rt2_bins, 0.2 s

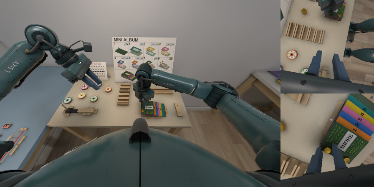R 423 -16 843, 0 0 -100, -74 -67 0, 24. L 405 191 1002, 0 -43 -90, -100 0 0, 26. Base. Head 0 50. Camera 106 0 1294, 64 0 -76, 0 -100 0

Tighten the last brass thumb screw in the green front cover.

0 128 128 128 128 128 128 192 128 128 128 128 128 128 194 128 128 128 128 128
